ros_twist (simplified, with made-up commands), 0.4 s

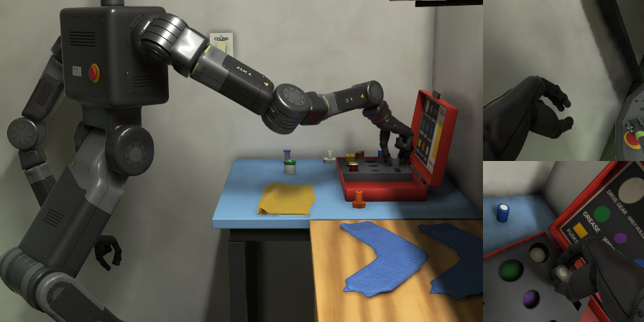R 635 -416 846, 2 1 -100, 95 -31 1, 21, tips 15 29 124, 24 66 125, 6 65 125, -10 42 56, -22 41 51. L 72 254 488, 28 5 -96, -95 -16 -28, 16, tips 15 -31 124, 23 -62 125, 7 -63 125, -10 -40 66, -21 -39 59. Base. Camera -880 -1613 1274, 61 76 -22, 78 -63 -2

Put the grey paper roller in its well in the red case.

right_twist: {linear: {x: 0.001, y: -0.001, z: 0.000}, angular: {x: 0.00, y: 0.00, z: 0.00}}
right_gripper: {position: 0.028}
right_thumb: {thumb_x: -0.001, thumb_y: -0.032, thumb_z: 0.006}
right_index: {index_x: 0.002, index_y: 0.021, index_z: 0.003}
right_middle: {middle_x: 0.000, middle_y: 0.018, middle_z: 0.004}
right_ring: {ring_x: 0.000, ring_y: 0.000, ring_z: 0.000}
right_little: {little_x: 0.000, little_y: 0.000, little_z: 0.000}
left_twist: {linear: {x: -0.001, y: 0.000, z: 0.000}, angular: {x: 0.00, y: 0.00, z: 0.00}}
left_gripper: {position: 0.017}
left_thumb: {thumb_x: 0.000, thumb_y: 0.000, thumb_z: 0.000}
left_index: {index_x: 0.000, index_y: 0.000, index_z: 0.000}
left_middle: {middle_x: 0.000, middle_y: 0.000, middle_z: 0.000}
left_ring: {ring_x: 0.000, ring_y: 0.000, ring_z: 0.000}
left_little: {little_x: 0.000, little_y: 0.000, little_z: 0.000}
cmd_vel: {linear: {x: 0.000, y: 0.000}, angular: {z: 0.000}}
